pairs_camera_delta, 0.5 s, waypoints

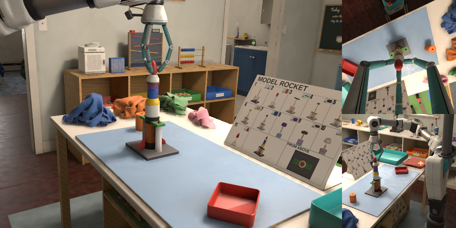R -59 -151 1094, -4 96 28, 32 -25 91, 26, tips 0 -20 199, 16 10 199, -17 9 199. Camera 456, 4 -96 -27

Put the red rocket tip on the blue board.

position x=+0 y=+0 z=+0 rotation rx=-1.5 ry=+40.2 rz=+11.6 grip=+3 thumb thumb_x=+0 thumb_y=+0 thumb_z=+0 index index_x=+2 index_y=+1 index_z=+0 middle middle_x=-2 middle_y=+1 middle_z=+0
